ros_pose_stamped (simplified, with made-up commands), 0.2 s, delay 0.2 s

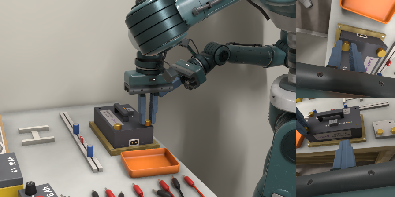R 362 29 99, 56 68 -47, 78 -63 1, 0. L 337 195 78, 1 -1 -100, 73 69 0, 16. Base. Camera -40 1138 451, 35 -89 -30, -93 -38 3
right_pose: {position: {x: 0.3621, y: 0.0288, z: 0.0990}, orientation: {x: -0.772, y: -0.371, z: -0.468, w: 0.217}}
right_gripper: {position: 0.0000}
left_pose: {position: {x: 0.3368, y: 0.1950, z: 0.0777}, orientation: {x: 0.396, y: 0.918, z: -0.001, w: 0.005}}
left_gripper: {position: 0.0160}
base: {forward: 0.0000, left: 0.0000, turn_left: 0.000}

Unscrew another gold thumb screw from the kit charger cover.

right_pose: {position: {x: 0.3623, y: 0.0289, z: 0.0990}, orientation: {x: -0.772, y: -0.371, z: -0.468, w: 0.217}}
right_gripper: {position: 0.0003}
left_pose: {position: {x: 0.3377, y: 0.1945, z: 0.0767}, orientation: {x: -0.030, y: 1.000, z: -0.003, w: 0.004}}
left_gripper: {position: 0.0080}
